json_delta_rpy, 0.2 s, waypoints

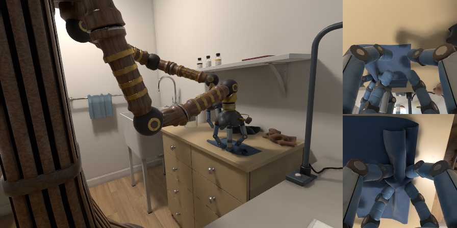R 631 -215 169, 0 0 -100, -68 73 0, 35, tips 0 -28 177, 26 0 176, 0 26 176, -27 0 177. L 727 -75 219, -4 -30 -95, 78 59 -22, 44, tips 0 32 178, 32 0 179, 0 -31 179, -32 0 179. Base. Camera 0 -781 494, 48 86 -18, 86 -50 -7

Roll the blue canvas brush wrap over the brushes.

{"right": {"position": {"x": -4.2, "y": 0.1, "z": 0.2}, "rotation": {"roll": 0.0, "pitch": 0.2, "yaw": -0.3}, "grip": 0.20, "thumb": {"thumb_x": 0.0, "thumb_y": -1.4, "thumb_z": 0.5}, "index": {"index_x": 2.8, "index_y": 0.0, "index_z": 1.8}, "middle": {"middle_x": 0.0, "middle_y": 3.0, "middle_z": 2.0}, "ring": {"ring_x": -2.3, "ring_y": 0.0, "ring_z": 0.6}}, "left": {"position": {"x": 0.1, "y": 0.0, "z": -0.1}, "grip": 0.23, "thumb": {"thumb_x": 0.0, "thumb_y": 0.1, "thumb_z": 0.0}, "index": {"index_x": 0.4, "index_y": 0.1, "index_z": 0.1}, "middle": {"middle_x": 0.0, "middle_y": -0.3, "middle_z": 0.1}, "ring": {"ring_x": 0.3, "ring_y": 0.0, "ring_z": 0.2}}, "base": {"forward": 0.2, "left": -0.1, "turn_left": 0.0}}
